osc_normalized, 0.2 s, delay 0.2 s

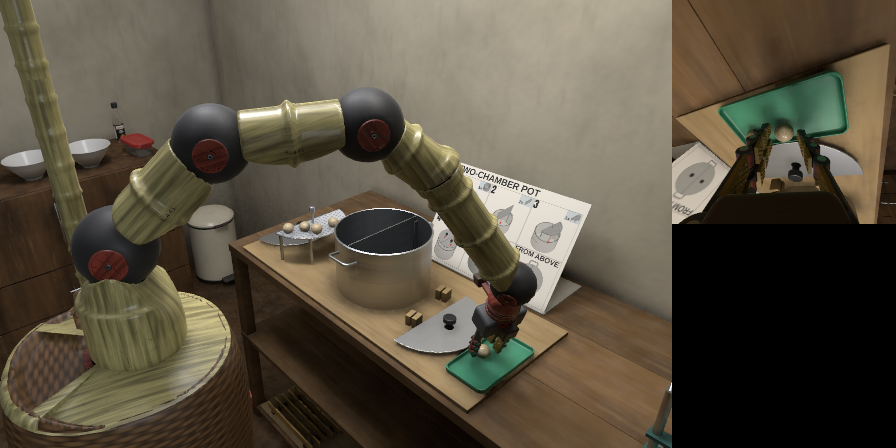R 726 -76 56, 20 40 -89, -98 10 -17, 41. Base. Camera 51 -800 860, 36 81 -46, 91 -42 -3

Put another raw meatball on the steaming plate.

[0.003, 0.002, -0.005, 0.000, 0.000, 0.000, 0.56, 0.000, 0.000, 0.000]
